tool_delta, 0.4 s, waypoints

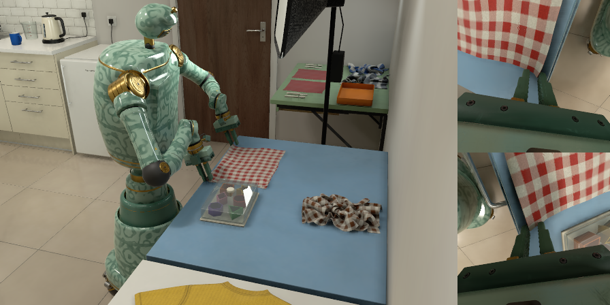R -102 835 1543, 33 94 -11, 89 -34 -29, 16. L 7 836 1877, 34 94 -11, -89 35 29, 16. Base. Camera 1638, -1 43 90, 100 2 0

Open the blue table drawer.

R481505487500501500504 L481496487500500500504 B501500499
